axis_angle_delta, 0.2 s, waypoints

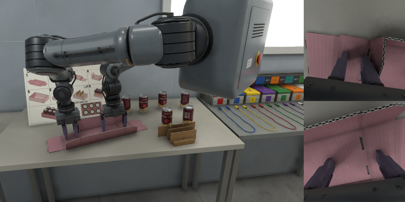R 460 66 15, 0 0 -100, -47 -88 0, 94. L 556 239 17, -1 -2 -100, -40 -91 2, 32. Base. Camera -229 675 511, 56 -74 -36, -79 -61 2

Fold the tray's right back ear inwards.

right position: -0.1 -0.4 -1.0; rotation: -0.52 0.10 -0.85 1.1; gripper: 9.4
left position: -0.3 4.0 -0.1; rotation: -0.81 0.56 -0.16 0.1
base: 0.0 0.0 0.0
